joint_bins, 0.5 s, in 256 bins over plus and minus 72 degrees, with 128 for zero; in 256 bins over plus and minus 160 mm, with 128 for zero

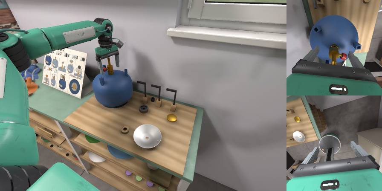R joints 145 41 -114 101 -49 97 -126, 488 -207 435, 0 0 -100, 0 -100 0, 110. L joints 119 59 -119 73 -75 91 89, 639 534 233, 0 0 -100, -98 20 0, 100. Torso joints 570. Base. Head 29 38. Camera 131 43 574, 69 38 -62, 48 -88 0

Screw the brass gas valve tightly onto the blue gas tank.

128 128 128 128 128 128 128 255 132 127 122 128 131 126 230 116 127 128 128 128 128 128
